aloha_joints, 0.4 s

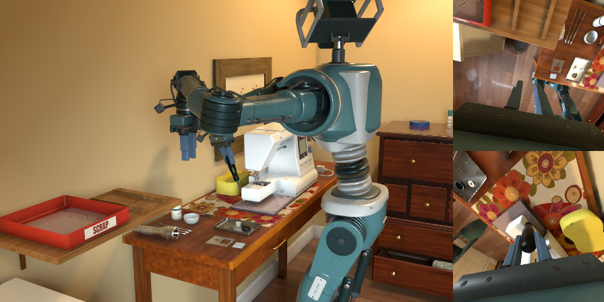R joints 88 23 -107 67 -81 92 156, 512 -190 951, -27 -17 -95, 89 -42 -17, 25. L joints 91 77 -79 123 97 -99 46, 359 328 1095, 1 0 -100, 1 -100 0, 24. Torso joints 470. Base. Camera -365 1397 1382, 48 -85 -21, -87 -49 -2
[1.585, 1.347, -1.378, 2.139, 1.685, -1.736, 0.808, 0.22, 1.544, 0.410, -1.860, 1.164, -1.419, 1.605, 2.727, 0.23, 0.470, 0.000, 0.000, 0.000]

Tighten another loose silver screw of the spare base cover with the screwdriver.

[1.585, 1.347, -1.378, 2.140, 1.685, -1.735, 0.808, 0.23, 1.523, 0.411, -1.822, 1.162, -1.448, 1.630, 1.843, 0.00, 0.470, 0.000, 0.000, 0.000]
